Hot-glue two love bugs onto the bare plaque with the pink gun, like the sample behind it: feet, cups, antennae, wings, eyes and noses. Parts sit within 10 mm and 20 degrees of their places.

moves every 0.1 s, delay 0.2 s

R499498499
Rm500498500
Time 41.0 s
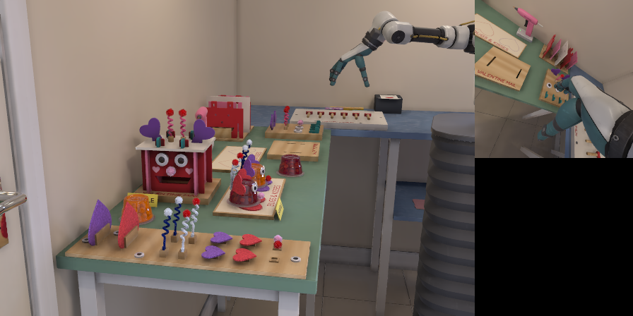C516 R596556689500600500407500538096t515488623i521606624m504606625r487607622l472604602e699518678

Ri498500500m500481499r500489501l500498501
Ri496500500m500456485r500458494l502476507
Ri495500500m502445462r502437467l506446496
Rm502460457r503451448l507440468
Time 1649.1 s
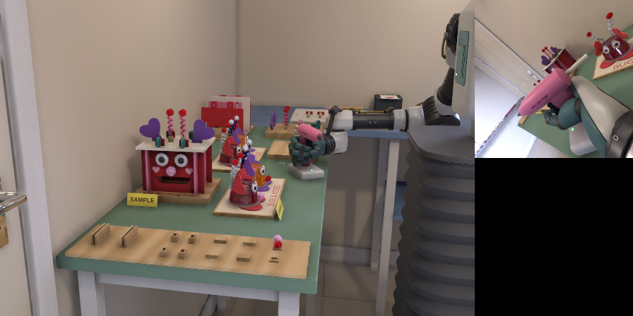C516 R545590584492505400401491508000t517525623i520533600m505535603r492526576l480534579e649570618

Rt500476501i501527520m499533517r496534534l492521526
R500499504t499476501i501541522m499536517r496561542l489554529
R502497522t498485500i501540516m500533513r497557532l491552520
R503493542t499498500i501529506m500524506r500527509l497533502
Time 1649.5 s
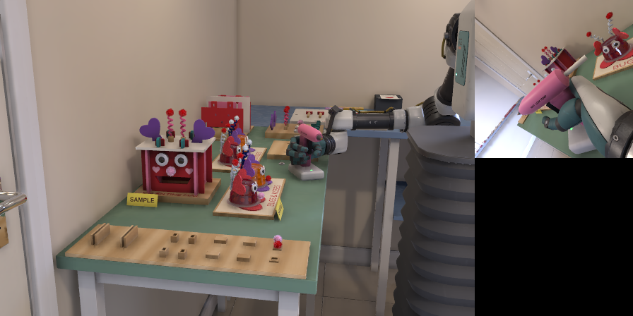C516 R545590584492505400401492508042t516504625i520559620m504564619r488557611l473559607e649570618

R505490555i500517502m500518504r500510501l503510498
R505490553t500501500i500509500l503503499
R503493534m500505500r500505501l503502499
Ri500502500m500502500
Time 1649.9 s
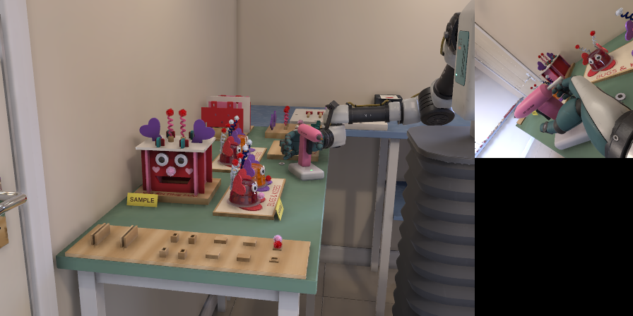C516 R547588602491505401401491508073t515502625i521590626m504590625r488590621l471592608e646562625

Ri500501500r500502500
Ri500501500
hold
Ri500501500m500499500
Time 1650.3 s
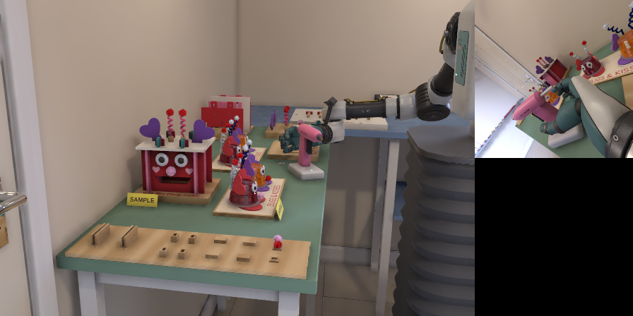C516 R547587605492505400401491508076t515501625i521592626m504592625r488593621l473593608e645561626

Rt500496500i498505500m500484495r500491500l500499500
Rt500492499i496509499m500461479r500470491l502479502
Rt500489498i495511498m501458461r501453468l506453488
Rt500490498i496508498m502472460r502460454l507450461
Rt500494499r501480459l502473452
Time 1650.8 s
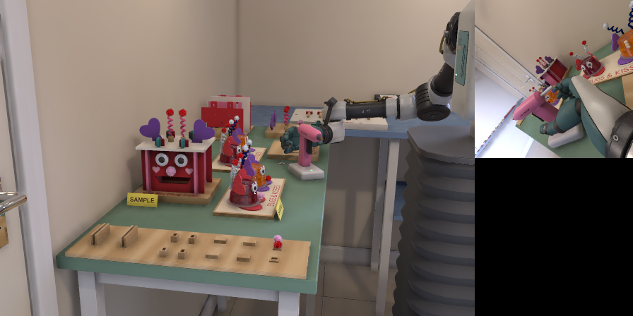C516 R547587606492505400401491508072t515497625i519598626m504571618r488580620l473586610e645561626

Rr501495478l501495469
Rm501499494l499502487
Rr501501497l500501497
R500499500502500500500t500512502i500488502r500501498l500501497
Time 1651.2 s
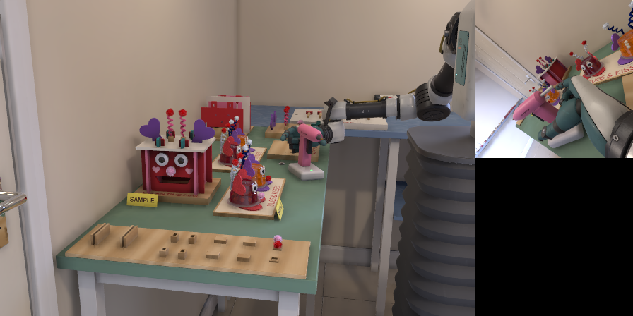C516 R547587605492505400401491508072t515488623i515605624m506544578r490540569l479538563e645561626

R496501504512498501500t500517500i500482497m500500499
R492504507523495502500t500515498i500484495l501500499
R488508511533493502500t500510493i500487485
R486510513539492503500t501511486i501489486
